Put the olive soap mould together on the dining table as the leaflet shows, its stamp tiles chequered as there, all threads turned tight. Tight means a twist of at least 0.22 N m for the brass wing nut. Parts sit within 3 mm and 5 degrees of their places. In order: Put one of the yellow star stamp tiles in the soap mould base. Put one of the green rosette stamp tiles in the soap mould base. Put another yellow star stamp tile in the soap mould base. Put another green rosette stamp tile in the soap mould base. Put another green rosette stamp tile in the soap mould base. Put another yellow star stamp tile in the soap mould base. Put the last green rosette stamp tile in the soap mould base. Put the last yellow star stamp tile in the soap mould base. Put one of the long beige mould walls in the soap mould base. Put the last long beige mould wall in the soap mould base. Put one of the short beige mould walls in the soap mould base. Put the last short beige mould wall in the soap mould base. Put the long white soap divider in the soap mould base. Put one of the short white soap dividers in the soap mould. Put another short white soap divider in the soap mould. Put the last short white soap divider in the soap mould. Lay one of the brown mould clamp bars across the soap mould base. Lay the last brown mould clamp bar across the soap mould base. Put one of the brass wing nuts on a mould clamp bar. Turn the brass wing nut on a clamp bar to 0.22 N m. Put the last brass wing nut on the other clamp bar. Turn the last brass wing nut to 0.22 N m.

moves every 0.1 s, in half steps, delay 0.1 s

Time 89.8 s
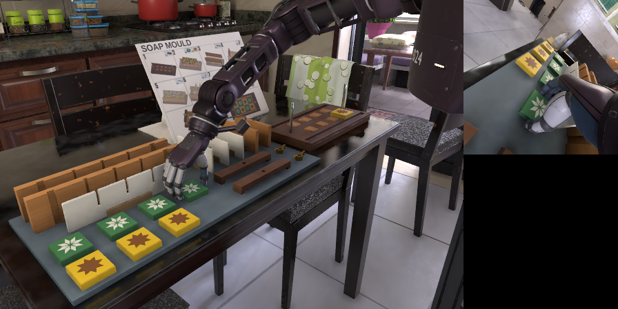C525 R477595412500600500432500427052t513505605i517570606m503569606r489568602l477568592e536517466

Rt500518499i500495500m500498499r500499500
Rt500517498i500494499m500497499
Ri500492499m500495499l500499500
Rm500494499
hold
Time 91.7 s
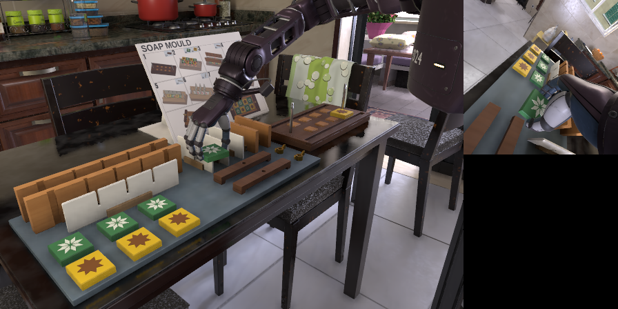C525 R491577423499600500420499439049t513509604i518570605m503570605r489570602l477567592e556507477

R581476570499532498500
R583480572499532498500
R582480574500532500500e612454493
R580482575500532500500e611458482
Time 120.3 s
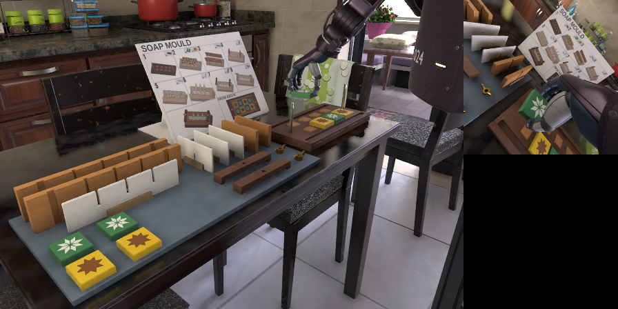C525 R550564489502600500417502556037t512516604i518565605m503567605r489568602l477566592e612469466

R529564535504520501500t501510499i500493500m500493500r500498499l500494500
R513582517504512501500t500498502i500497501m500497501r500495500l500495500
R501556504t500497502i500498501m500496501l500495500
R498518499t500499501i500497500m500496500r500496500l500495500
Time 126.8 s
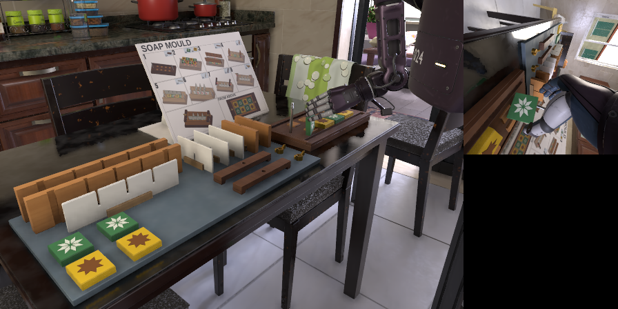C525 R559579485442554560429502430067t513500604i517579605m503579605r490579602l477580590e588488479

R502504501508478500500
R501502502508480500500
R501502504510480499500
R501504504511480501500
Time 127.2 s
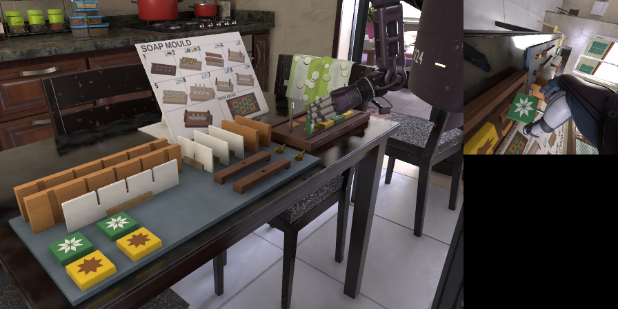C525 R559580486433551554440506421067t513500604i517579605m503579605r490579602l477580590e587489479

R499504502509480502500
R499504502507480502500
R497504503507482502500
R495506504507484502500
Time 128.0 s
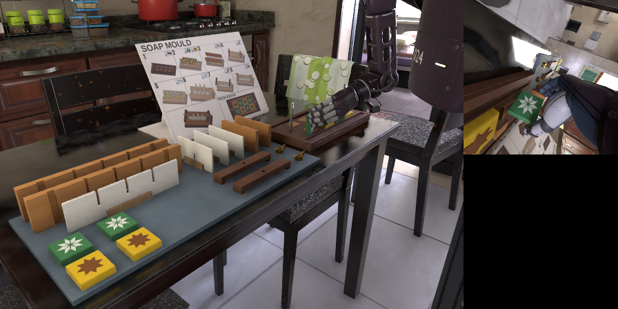C525 R557583488420544540462514409067t513500604i517579605m503579605r490579602l477580590e585494480

R488504503
hold
hold
Rt500507500i500493500m500495500r500495500l500497501
hold
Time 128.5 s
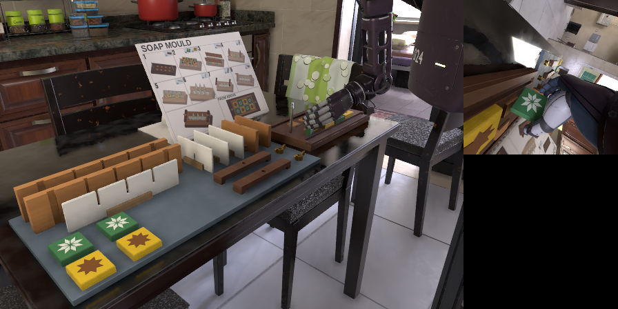C525 R555584489419543540463514408067t513500604i517579605m503579605r490579602l477580590e584495480

Rt500507500i500494500m500495500l500496502
Rt500506500i500494500m500495500r500495500l500492501
Rt500506500i500494500m500495500r500495500
Rt500500501i500499500m500495500r500495500l500495500
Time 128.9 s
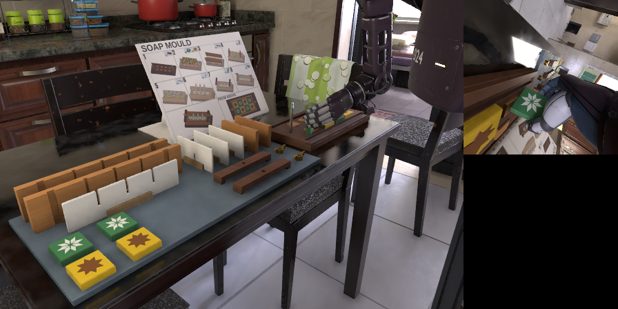C525 R555584489419543540462514408052t513507604i517571605m503572605r490572602l477572592e584495480

Rt500501500i500499500m500499500r500494500l500497500
Rt500507500i500497500
Rt501514499i500494500m500499499l500498500
Rt501516499i500492500m500497500
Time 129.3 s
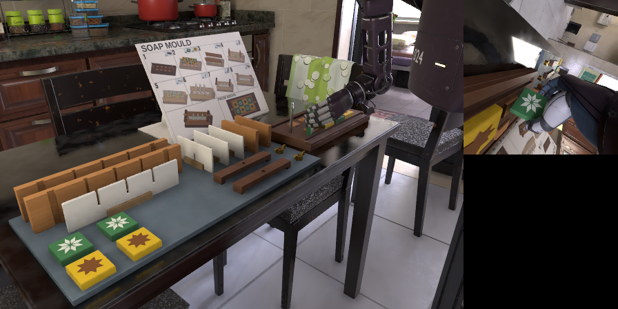C525 R555584489419543540462514408051t513507604i517570605m503571605r490566602l477568592e584495480

Rm500496500
Ri500490499m500494499r500499500l500499500
hold
hold
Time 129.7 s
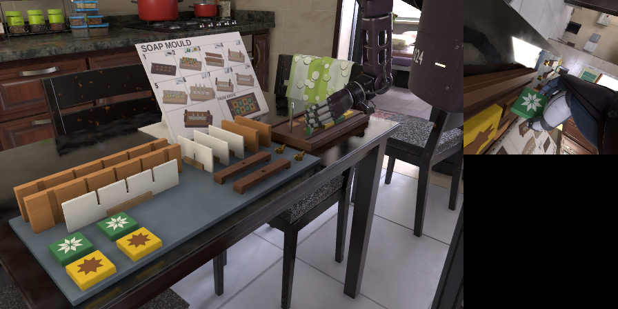C525 R555584489419543540462514408049t513509605i517571605m503571605r490565602l477566592e584495480

R499490498500506500500
R499482498502514501500
R501482498502522501500
R501484498502528501500
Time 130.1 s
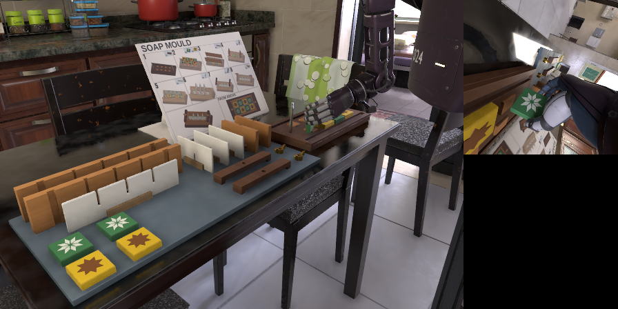C525 R555582490422542546456515411049t513509605i517570605m503571605r490565602l477566592e585493480

R501488498502530501500
R502492499502532499500
R500494500501532498500
R499494498501532498500
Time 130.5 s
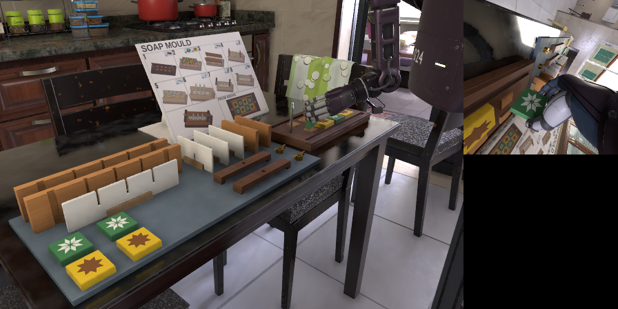C525 R556579491437542565435516426049t513509605i517570605m503571605r490565602l477566592e587489480

R499494498499532498500
R498496501497532497500
R498496501494530495500e513490496
R498496501494530495500
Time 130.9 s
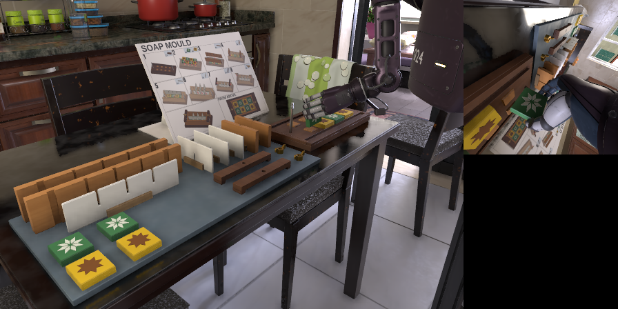C525 R557579491452544576421517441049t513509605i517570605m503571605r490565602l477566592e588488479

R498496501494530495500
R498498501493532496500t500514498i500491500m501496500
R496498501491532496500
R496498501491530496500
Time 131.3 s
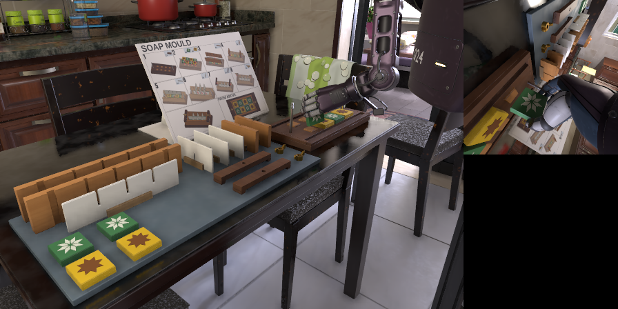C525 R557579492472549583410517460049t513509605i518570605m504571605r490565602l477566592e590486479

R498498501491528496500
R498498501489528497500
R497498503487528499500
R497498503485530500500
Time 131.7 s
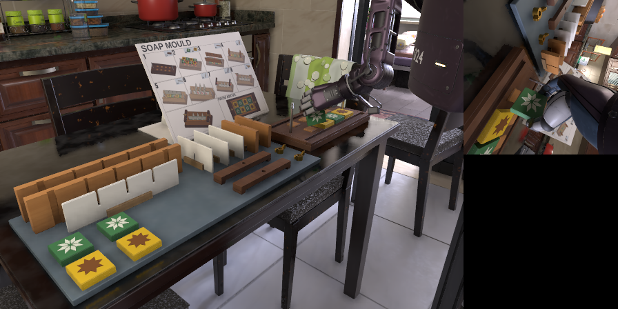C525 R558579493492556582404517479049t513509604i518571605m504571606r490565602l477566592e592484478

R497498503485528500500
R497500503485528500500
R497500503485528500500
R497498503484528503500
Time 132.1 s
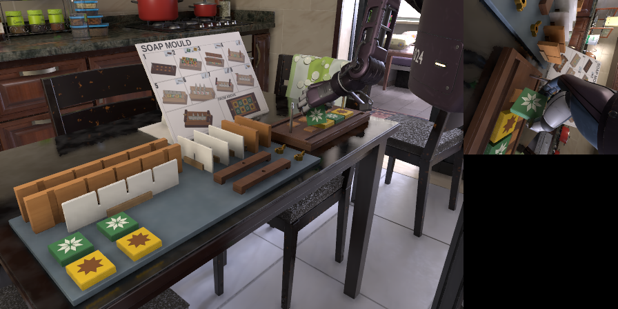C525 R558579494509565575401515498049t513509604i518571605m504571606r490565602l477566592e593482478

R497498503485526504500
R499500502483526505500
R499500504483524505500
R497500505483524507500
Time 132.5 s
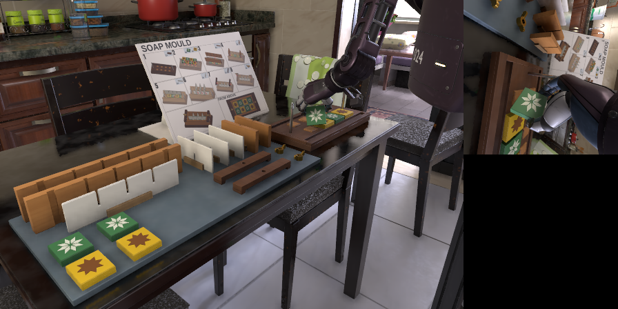C525 R558579494522575562402513518049t513509604i518571605m504571606r490565602l477566592e594480477

R497500505481524507500
R497500505481524507500
R499500504482524509500t502514498m499495499
R499500504484522511500
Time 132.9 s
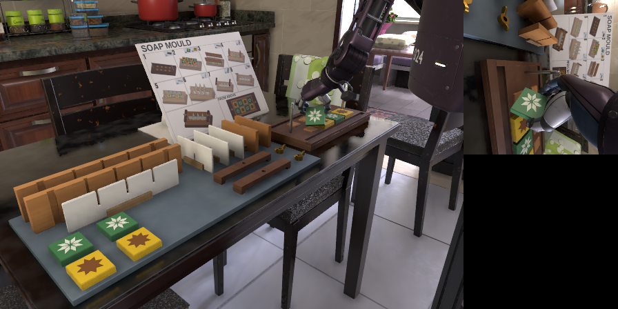C525 R558580495527584546406511533049t513509604i518571605m504571606r490565602l477566592e596479476

R499502504482522511500
R499502504483522513500
R499502504483522513500
R501502504484520515500
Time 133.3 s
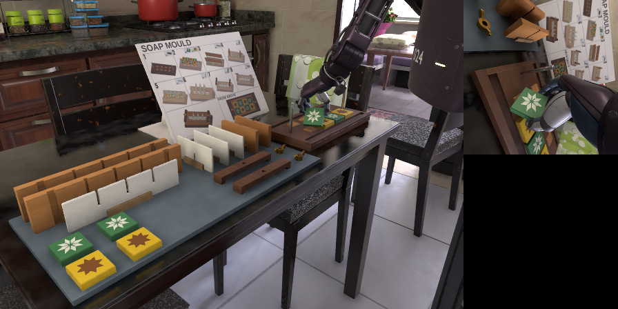C525 R558581496525591533411508545049t514509604i518571605m503571605r490565602l477566592e597478476

R499502504484518515500
R501504504484518515500
R501504504484518517500t500514499
R501504504485516519500
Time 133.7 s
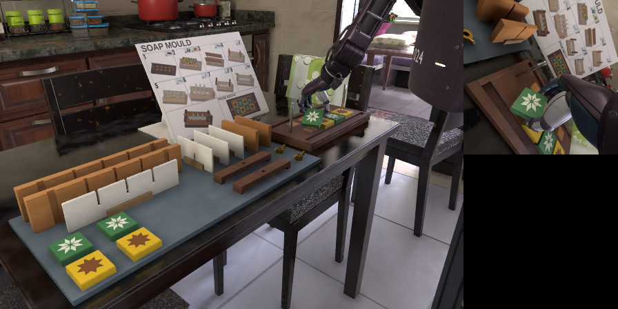C525 R558582497517597516419505558049t514509604i518571605m503571605r490565602l477566592e601479474

R501506502485514519500
R501506502485514519500
R501506502485514519500
R501508502487512520500
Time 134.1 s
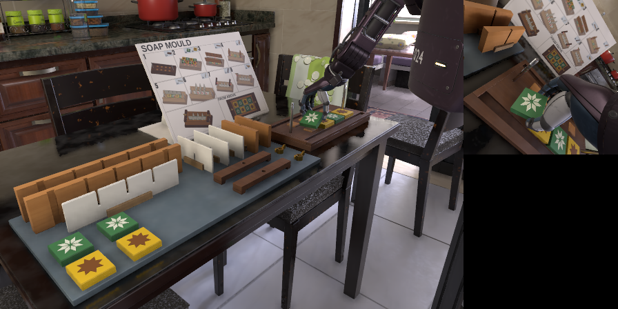C525 R558584497505600504424501565049t513509605i518571605m503571605r490565602l477566592e606481473

R501510502488508518500
R501508502488506516500
R500506500491504511500
R499504498496500507500
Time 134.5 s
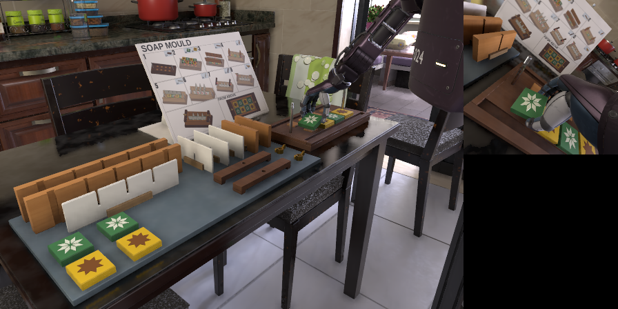C525 R558586498493600495428498570049t513509605i518571605m503571605r490565602l477566592e613487470

hold
hold
Rt499514498m501496500
hold
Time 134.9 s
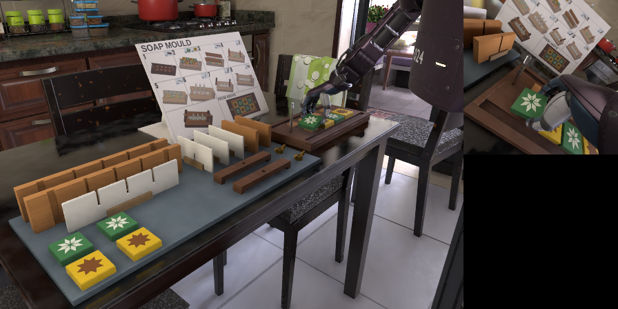C525 R558586497490599494428497569049t513509605i518571605m503571605r490565602l477566592e616490469

hold
hold
hold
Rt502513499m500495499
hold
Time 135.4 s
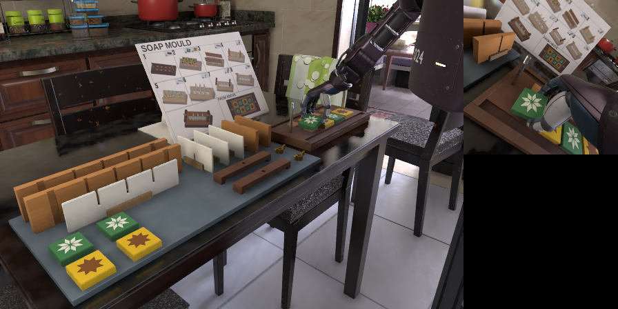C525 R558586497490599494428497569049t512509604i518571605m504572606r490565602l477566592e616490469

hold
R499504498499504504500t502523496i499486498m500493499
R499510498498506509500t503533492i499481497m500490499
R498512499
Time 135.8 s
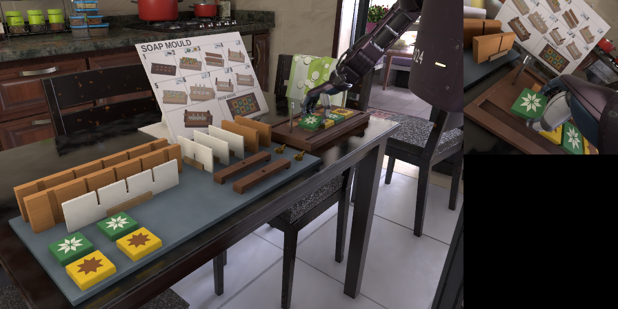C525 R558587497488599493429496571049t513509604i517570605m504571605r490565602l477566592e618492468

R498510499t503534491i499479496m500489498r500499500l500499500
R498506499
R498504499
R499504498
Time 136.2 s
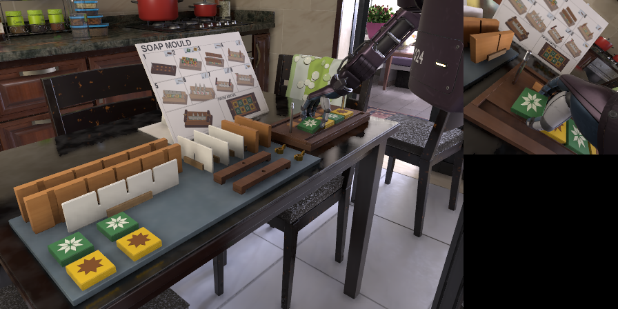C525 R558589498486599493430495571048t513510604i517570605m503571606r490564602l477565592e618494468

hold
hold
Rt502526495i500484498m500491499
Rt501509499i500495500m500497500
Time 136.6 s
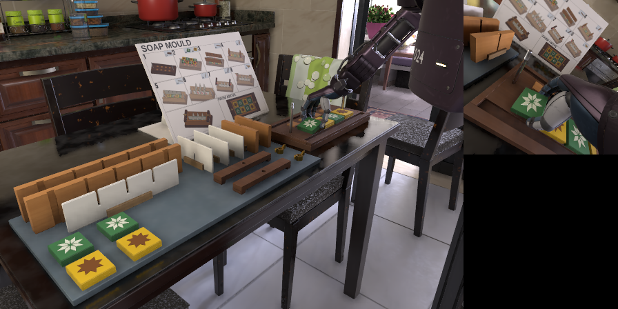C525 R558589498486599494430495571048t513510604i516570605m503571606r490564602l477565592e618495468

Rt500499500i500501500m500501500r500501500l500501500
Rt500497500i500503500m500503500r500504500l500504500
Rt500495500i500505500m500505500r500506500l500506500
Rt500491500i500508500m500507500r500512500l501508500
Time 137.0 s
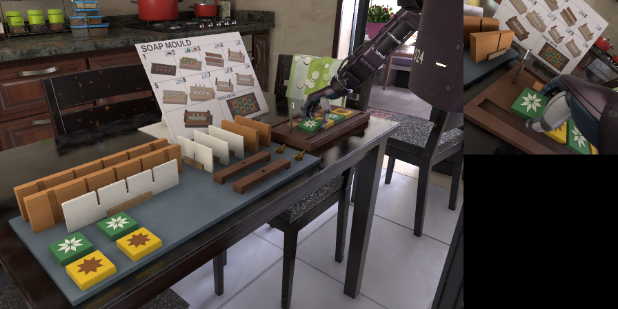C525 R558589498486599494430495571053t513507605i517573605m503573606r490565602l477568592e618495468

Rt500494500i501504500m500503500r499512500
Rt500498500i501499500m500499500r499509500
Rt500502500r500502500l499503499
hold
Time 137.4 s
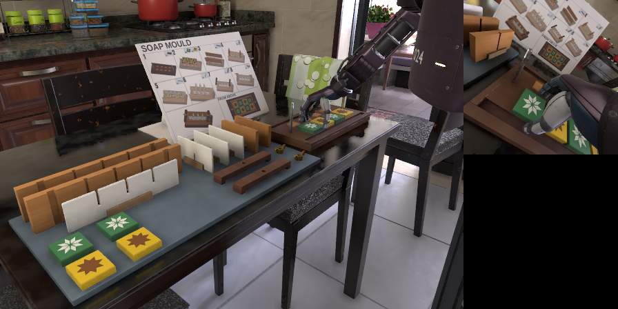C525 R558590498486599493430495571063t513501605i517577605m503577606r489578602l478575592e618495468

Rm500500499r500498500
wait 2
R498484499
R495468497t500499500i500501500m500501500r500501500l500502499
R482458495502498499500l500502499
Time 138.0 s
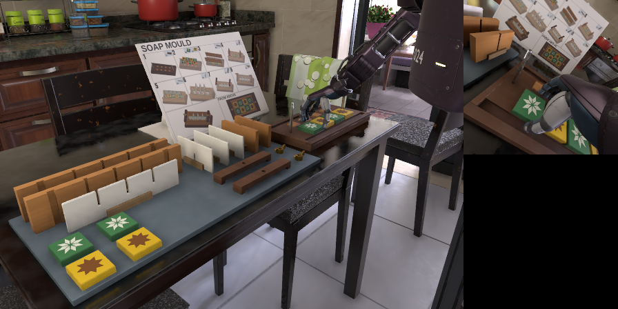C525 R558588498486599493430495571061t513503605i518576605m503576605r490576602l477576591e618494468

R463456488502496499500
R437456477502492499500
R415456464504486499500
R405462452504482499500
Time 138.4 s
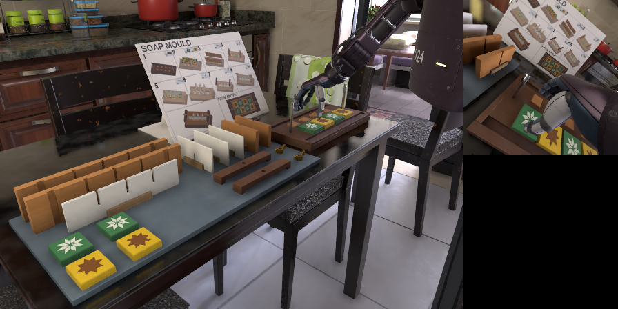C525 R551579495487599494428495569062t513502605i518577605m503577605r490577602l477575592e613485470

R408470441504480499500
R412476432504476501500
R416482426502474501500
R421486421502470501500
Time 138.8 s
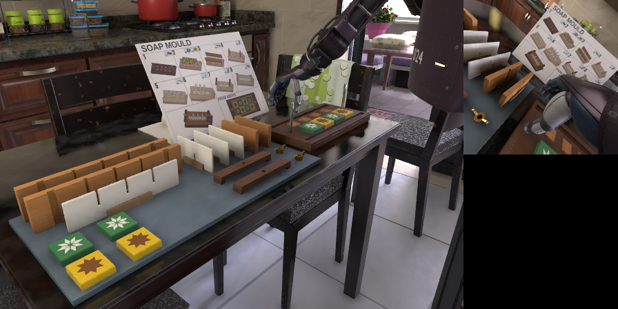C525 R531572483489599495418493557062t513502605i518577605m503577605r490577602l478575592e600480475

R428490415502468499500
R430496410502466499500
R434500409501466502500
R436502408501466502500
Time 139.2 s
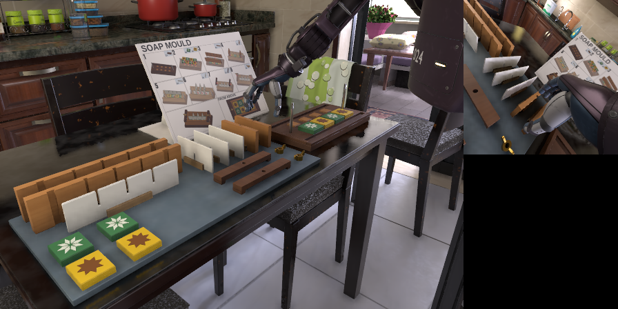C525 R516571465490599494407493536062t513502605i518577605m503577605r490577602l478575592e589485479

R438502408500466500500
R439504405500466500500
R439506405500466500500
R439508405500464500500
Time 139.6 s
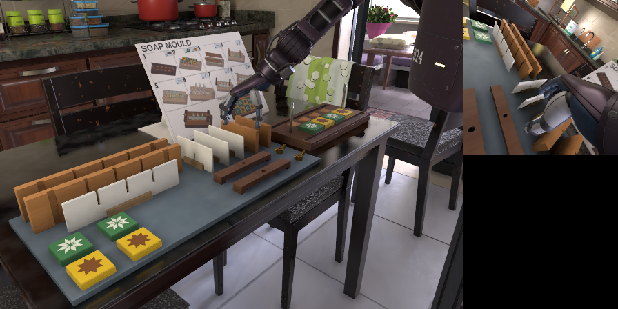C525 R502572443492599492401493509062t513502605i518577605m503577605r490577602l478575592e574500481

R437508406500462500500
R437510410502464499500
R434510409502464499500
R433510411502464499500
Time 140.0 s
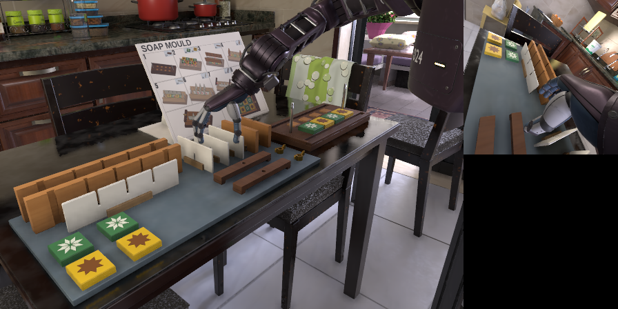C525 R490573425495599491401493485062t513502605i518577605m503577605r490577602l478575592e562511478

R431510412502464499500
R427512413502464499500
R426512417504464499500e407520446
R423512420504464499500
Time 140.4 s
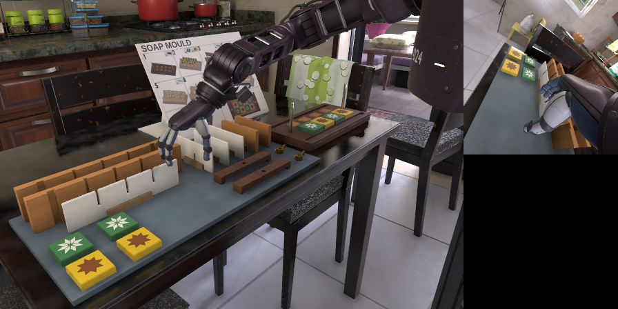C525 R475576406498600491409495459062t513502605i518577605m503577605r490577602l478575592e542522468

R420514425504466499500
R419520428504468499500
R420522433506470498500
R435528448504474501500
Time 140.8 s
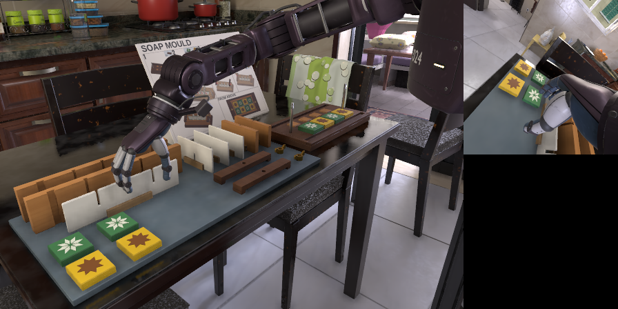C525 R456580388503600494424499435062t513502605i518577605m503577605r490577602l478575592e519525447

R454534463502482501500
R476530482502490501500
R493522496
R500516500
